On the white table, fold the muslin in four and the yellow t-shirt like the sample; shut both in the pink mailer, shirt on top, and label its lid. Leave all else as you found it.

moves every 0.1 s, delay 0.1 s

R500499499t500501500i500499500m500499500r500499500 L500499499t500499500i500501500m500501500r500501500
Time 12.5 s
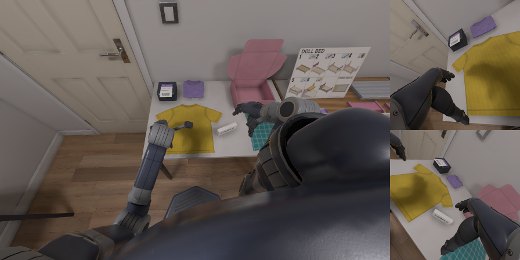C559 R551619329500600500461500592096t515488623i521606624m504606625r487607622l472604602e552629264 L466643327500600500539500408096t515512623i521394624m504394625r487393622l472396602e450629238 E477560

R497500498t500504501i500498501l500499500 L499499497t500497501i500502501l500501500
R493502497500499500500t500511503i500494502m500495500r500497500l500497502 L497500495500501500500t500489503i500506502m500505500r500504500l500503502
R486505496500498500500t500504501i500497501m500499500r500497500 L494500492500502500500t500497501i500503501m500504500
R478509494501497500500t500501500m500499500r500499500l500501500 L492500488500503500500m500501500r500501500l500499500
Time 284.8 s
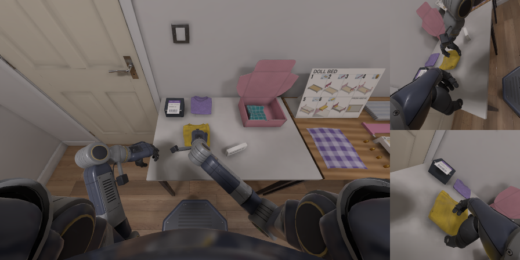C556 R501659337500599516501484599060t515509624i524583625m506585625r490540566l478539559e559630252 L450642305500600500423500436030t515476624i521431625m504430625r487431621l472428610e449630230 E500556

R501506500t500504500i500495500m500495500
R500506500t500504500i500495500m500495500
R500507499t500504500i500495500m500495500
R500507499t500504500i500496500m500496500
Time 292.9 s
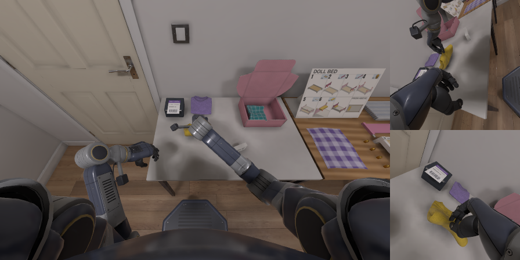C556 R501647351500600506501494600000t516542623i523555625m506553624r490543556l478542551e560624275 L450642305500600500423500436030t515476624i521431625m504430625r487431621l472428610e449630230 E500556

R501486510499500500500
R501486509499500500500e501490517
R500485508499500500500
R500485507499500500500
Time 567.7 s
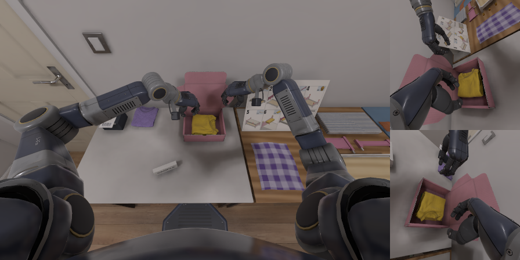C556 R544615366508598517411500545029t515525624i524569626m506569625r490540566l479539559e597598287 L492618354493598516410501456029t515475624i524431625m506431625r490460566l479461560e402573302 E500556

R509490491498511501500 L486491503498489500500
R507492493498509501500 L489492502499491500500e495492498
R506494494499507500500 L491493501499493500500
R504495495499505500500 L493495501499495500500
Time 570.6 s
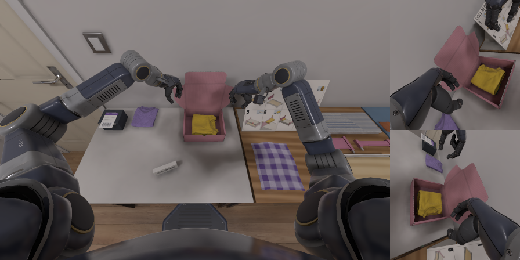C556 R550610361509599511424500565029t515525624i524569626m506569625r490540566l479539559e600599284 L477606368504600499447502415029t515475624i524431625m506431625r490460566l479461560e398569300 E500556

L494497515497489495500
L494498515497489495500
L494499515498490495500
L494499517498490494500
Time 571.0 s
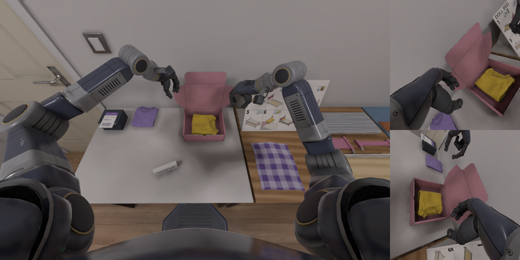C556 R550610361509599511424500565029t515525624i524569626m506569625r490540566l479539559e600599284 L474605375512599495462500408029t515475624i524431625m506431625r490460566l479461560e400568301 E500556

L494500519499490494500
L494501521499490494500
L494501522499490493500
L495501522499490493500e508500506
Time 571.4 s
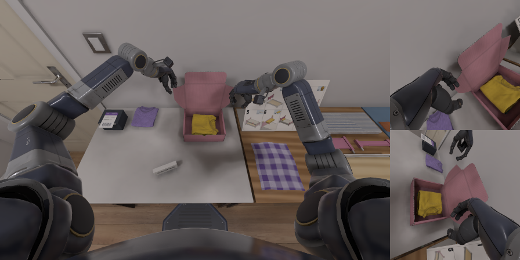C556 R550610361509599511424500565029t515525624i524569626m506569625r490540566l479539559e600599284 L472605384521598495476500403029t515475624i524431625m506431625r490460566l479461560e402570303 E500556

L495502521499490494500
L496501518500490493500
L497502514500490493500i500501500m500501500
L499504509500492495500
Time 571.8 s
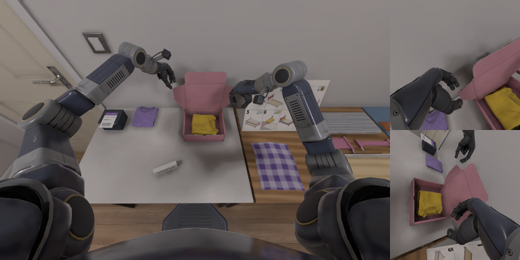C556 R550610361509599511424500565029t515525624i524569626m506569625r490540566l479539559e600598283 L470606393532595497491500400029t515475624i524431625m506431625r490460566l479461560e405571305 E500556

L501508504500495497500t500499500
L504514501500497498500t501494499i499502499m500502499r500500499l500500499
L507519501t500498500i500502500m500502500r499500500l500500499
L508520500500500500500t500496499i500502499m500502499
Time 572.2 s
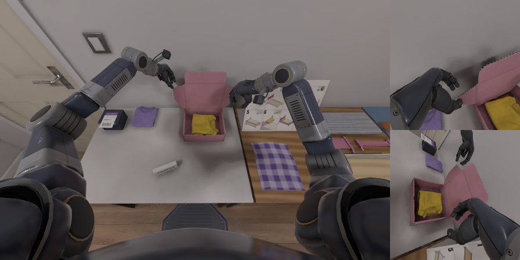C556 R550610361509599511424500565029t515525624i524569626m506569625r490540566l479539559e600598284 L471610396538593500500500400027t515474624i524432625m506432625r490460566l479461560e407574305 E500556

L508517499t501492498i500504499m500504499r500499498l500500498
L506512498t500501500i500500501m500500501r501500500l500500501
L503507499t500504501i500499501m500499501r500500501
L501503499
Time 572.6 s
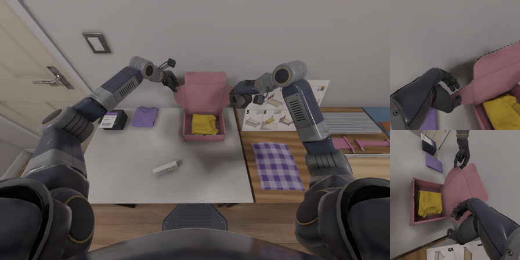C556 R550610361509599511424500565029t515525624i524569626m506569625r490540566l479539559e600598283 L475618397538593500500500400017t516468623i524435625m506435625r490460565l479461558e409578305 E500556

hold
hold
R500500499500501501500 Lt500498500i500501500m500501500
R501499499 Lt500494499i500503499m500503499r500500498l500500498
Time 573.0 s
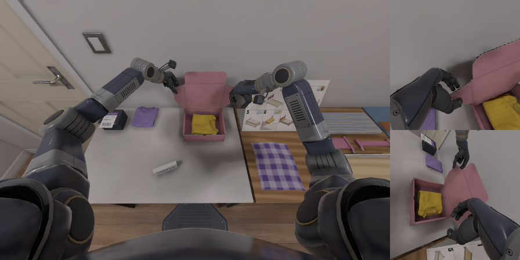C556 R550610361509599511424500565029t515525624i524569626m506569625r490540566l479539559e600598283 L475619397538593500500500400024t515473624i524434625m506434625r490460566l479461560e410578306 E500556

R502499499499502501500e503497500 Lt500495500i500505500m500505500r501500500l501500500
R503499499499503502500 Lm500505500r500500501
R504498500499505503500 Lt500498501i500503501m500504501r500500501l500500501
R504498500499506503500 L500499498t500497500i500505500m500505500
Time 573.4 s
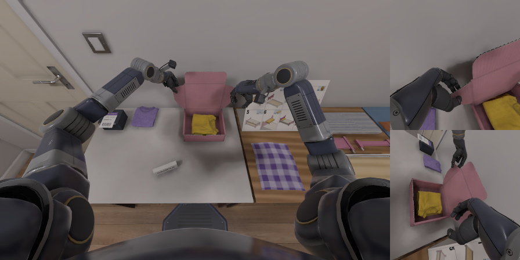C556 R551610361507599509427499568029t515525624i524569626m506569625r490540566l479539559e601598283 L475618397538593500500500400014t515468624i524439625m506439625r490460566l479461560e410578306 E500556

R505499500499506503500 Lt500496500i500506500m500505500
R505499499500506504500 Lt500495500i500506500m500506500
R506498499499506504500 Li500506500m500505500
R506498499499506504500 Lt500496500i500506500m500505500
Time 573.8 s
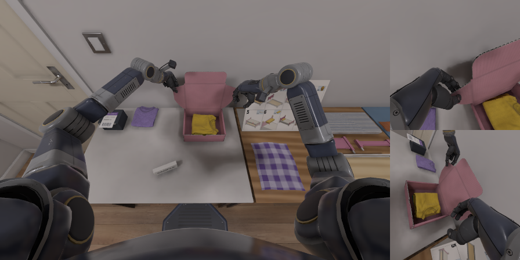C556 R553609361502600508433496574029t515525624i524569626m506569625r490540566l479539559e601600281 L475618397538593500500500400003t515463624i524445626m506445626r490460566l478461560e410578305 E500556

R505498500499506504500 Lt500495500
R505499500499506503500 Lt500495498i499503498m500502498r500500499l501500499
R505499500499506503500 L500499498500498501500t501489496i498505497m499504497r500500497l501500497e500496501
R505499499499506504500 L500499496501496501500t501485494i498507497m499506496e498496500
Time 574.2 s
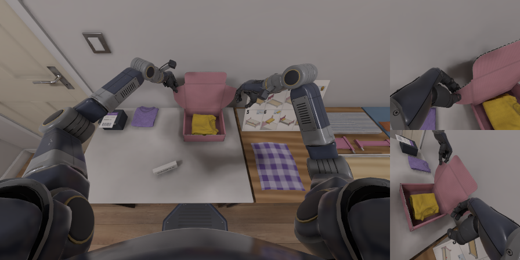C556 R555609361497600506441494580029t515525624i524569626m506569625r490540566l479539559e601601280 L475618397538593500500500400000t515462625i524448626m507447625r490460566l479461559e410578306 E500556

R505498499499506504500 L500498495501494500500i498507497r500500497l501500497e497497499
R505498499499506503500 L500499493501492499500m500507497r500500497l501500497e497500498
R505498499499506503500 L500499492501489500500i498507497r500500497
R506498499499506504500 L501500491501487500500r500500497l500500498
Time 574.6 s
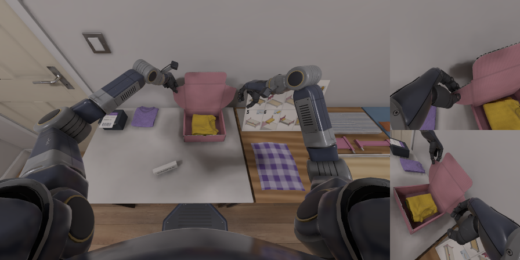C556 R557609362492600505449492586029t515525624i524569626m506569625r490540566l479539559e601602278 L475618395537593505511501401000t515461624i523448625m506447625r490460562l479461555e408577305 E500556

R506499500499506504500 L502500490501485500500m499508496r500500497l500500498
R505499500499507504500 L502500489501484500500
R505499499499507503500 L503500489502484499500t503487495r500499498l500499498
R505498499499506503500 L503500490502484499500
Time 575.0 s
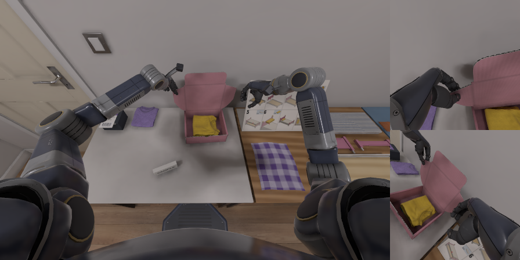C556 R560608362486599504458491590029t515525624i524569626m506569625r490540566l479539559e600603277 L475619391535592515533503406000t514461624i523449625m507446626r490460559l479461553e408579304 E500556

R506498499499506504500 L503500490501484499500e509502505
R506499500499506504500 L504500490501484499500i499505498m499509495r499499499l500499499e510501506
R505499500499506503500 L504501491502484499500e512503506
R504499499499506503500 L505501491502484499500
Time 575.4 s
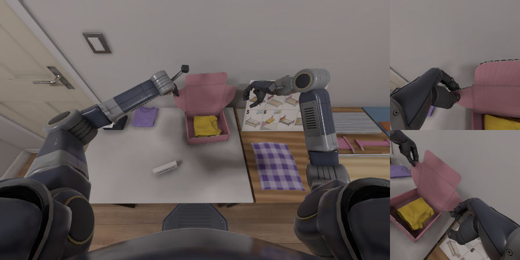C556 R562608362481598504467490594029t515525624i524569626m506569625r490540566l479539559e600605276 L477619388532591526555505416000t514461624i523450625m507445626r490459557l478459552e411580305 E500556

R504498499500505503500 L504501491501485499500i499504499m499511495r500499499l500499499
R503498499500503503500 L505501492501486499500
R502499499500502502500 L504502493501488499500
L503502495500490499500t505486496m498513494r500499499
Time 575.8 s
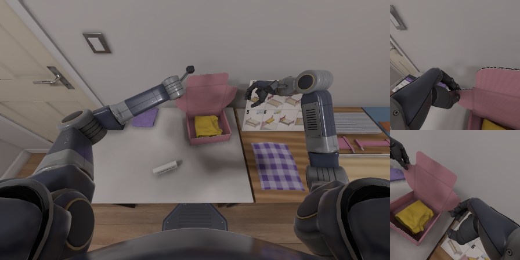C556 R563607362477597504474490596029t515525624i524569626m506569625r490540566l479539559e600606275 L478619385526590535572506430000t513461624i523450625m508444626r490458556l478458551e416582308 E500556

R500499499500501500500 L502502497
hold
hold
Lt506486495i499502499
hold
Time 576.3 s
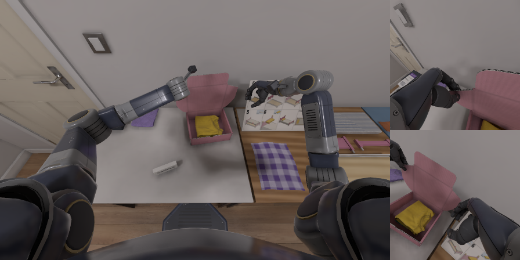C556 R564607362477597505475490596029t515525624i524569626m506569625r490540566l479539559e599606274 L479619384525590537576506435000t514461624i523450625m508444627r490457556l478458550e419583309 E500556

hold
R499499501
R498498503 Lt507487495
R498497504501501499500
R497498504
R497498504
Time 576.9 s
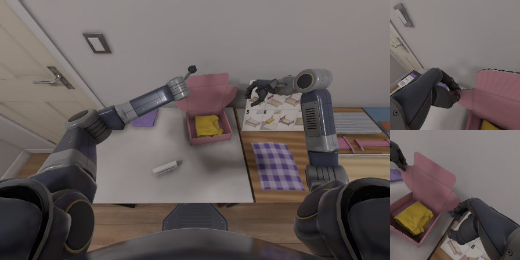C556 R563607364478597505475489596029t515525624i524569626m506569625r490540566l479539559e599605276 L479619384524590537576506435000t514461624i523450625m508444627r490457556l478458550e419583309 E500556

R497498504500501500500
R497497503501502500500
R497498503
R498498504501501499500t500502500i500498500m500499500
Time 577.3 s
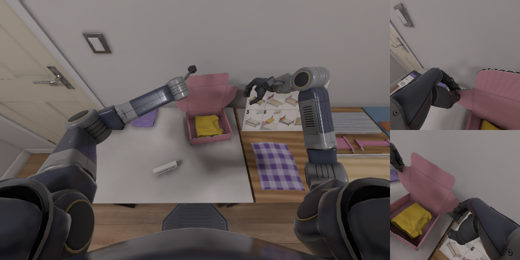C556 R562606366478597506477489597029t515525624i524569626m506569625r490540566l479539559e599604277 L479619384524590537576506435000t514461624i523450625m508444627r490457556l478458550e419583309 E500556

R498498505t500506499i500496499m500497499r500501498l500500498 Lt508487495i500502499m497514492
R497498504t500500501i500499500m500499500r500501500l500500501
R497498504501501499500i500501500l500500501
R498498504t500497501m500501501r500500501l500500501 Lt509486495m499512494
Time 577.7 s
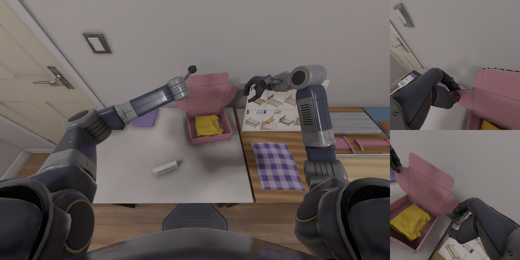C556 R561606368479598507478488597024t515528624i524566625m506567625r490541565l479539559e599604279 L479619384525590537576506435000t514461624i523450625m506445626r490457556l478458550e419583309 E500556

R497498504t500499500
R497498504501501500500
R497498504501502499500
R497498504e502495504
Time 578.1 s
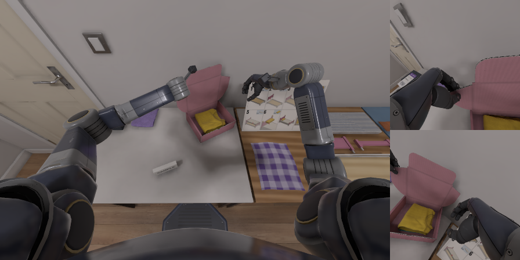C556 R560605370480598509479487597028t515525625i524568625m506568626r490541566l479539560e598603280 L479619384525590537576506435000t515461624i524449625m505446625r490457556l478458550e419583309 E500556

R497498504
R498498504501501500500 Lt506486496
R498499504
R497499505501501499500
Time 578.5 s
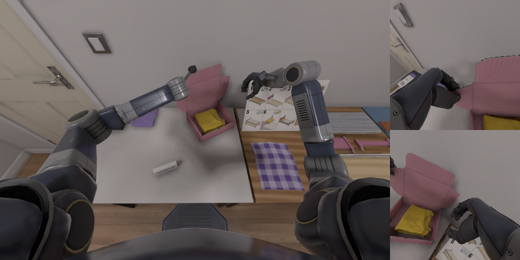C556 R560604372481598510481487597028t515525625i524568625m506568626r490541566l479539560e599601282 L479619384525590537576506435000t515461624i524449625m505446625r490457556l478458550e419583309 E500556

R497499505
R497499504501501499500
R498498504t500501500m500499500
R498498504501501500500
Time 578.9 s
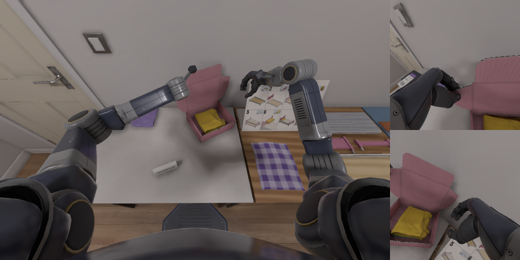C556 R559604375482598511482486597028t515525625i524568625m506568626r490541566l479539560e598601283 L479619384525590537576506435000t515461624i524449625m505446626r490457556l478458550e419583309 E500556

R498499505
R497499505501501499500
R497499504
R498499504500501499500
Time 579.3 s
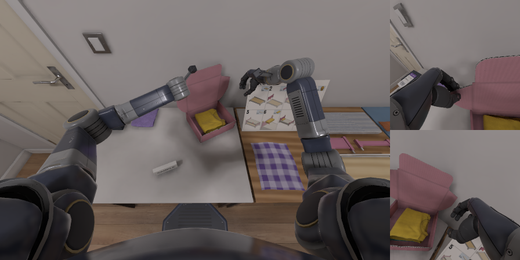C556 R558604377483598512483485597027t515526625i524568625m506567626r490541566l479539560e597600285 L479619384525590537576506435000t515461624i524449625m505446626r490457556l478458550e419583309 E500556

R498499504501502499500
R497499504
R497500504i500499500
R498499505
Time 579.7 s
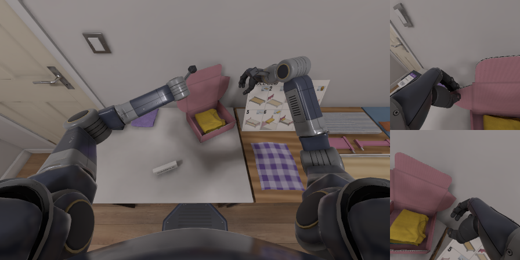C556 R557604379484598513485484598027t515526625i524568625m506567626r490541566l479539560e597599286 L479619384525590537576506435000t515461624i524449625m505446626r490457556l478458550e419583309 E500556

R498499505501501499500 Lt505487495i499504499m501512494
R498499504
R498500504
R498499505501501500500
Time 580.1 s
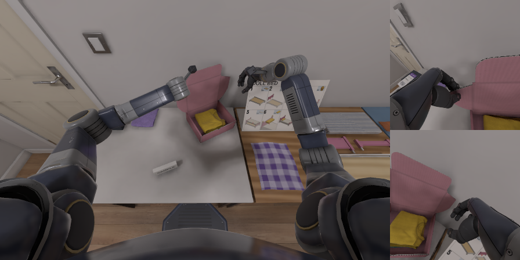C556 R557604382485598514485484598026t515526625i524567625m506567626r490541566l479539560e596598288 L479619384525590537576506435000t516461624i524449626m507446626r490457556l478458550e419583309 E500556

R498499505501502499500
R499499505
R498500504
R498500504500501500500
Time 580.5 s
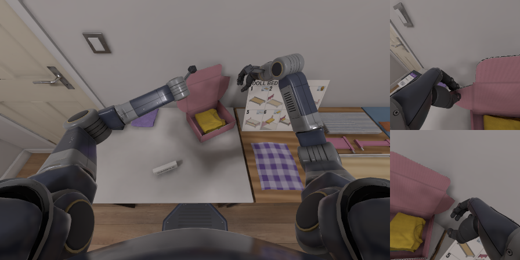C556 R556604384486598515487483598026t515526625i524567625m506567626r490541566l479539560e595598290 L479619384525590537576506435000t516461624i524449626m508446625r490457556l478458550e419583309 E500556

R499500505
R499500505
R499500504
R499500504501501499500
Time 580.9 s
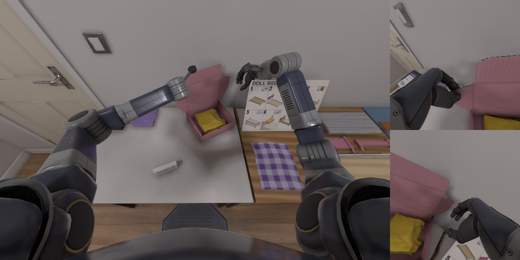C556 R556604387486598515488483598026t515526625i524567625m506567626r490541566l479539560e594597291 L479619384525590536576506435000t516461624i524449626m508446625r490457556l478458550e419583309 E500556

R498500505
R498500505 L500501499500500500500
R499500505 Lm497513493
R499500504500501500500
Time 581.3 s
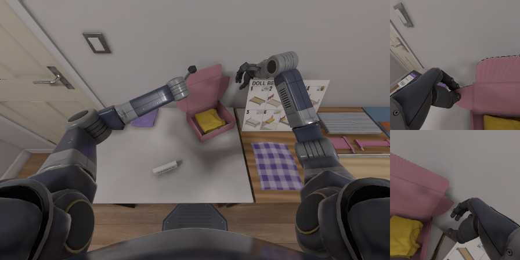C556 R555604389487598516488483598026t515526625i524567625m506567626r490541566l479539560e593596293 L479619384524590537576506435000t516461624i524449626m508446625r490457556l478458550e419583309 E500556

R498500504
R498500504
R499501504500501499500 Li499503499m500512494
R499501504
